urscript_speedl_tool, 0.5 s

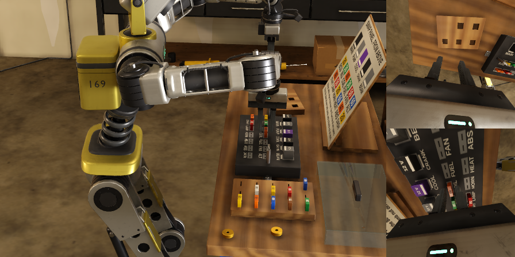R 214 849 1661, 0 100 0, -99 0 11, 22. L 257 745 1986, 0 100 0, -11 0 -99, 39. Base. Camera 913, 0 46 89, 100 0 0

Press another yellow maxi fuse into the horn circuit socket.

speedl(in_tool([0.142, -0.011, -0.113, 0.00, 0.00, 0.00]), a=5) # right
rq_move(195) # right
speedl(in_tool([0.000, 0.000, 0.000, 0.00, 0.00, 0.00]), a=5) # left
rq_move(165) # left
set_base([0.000, 0.000, 0.000])
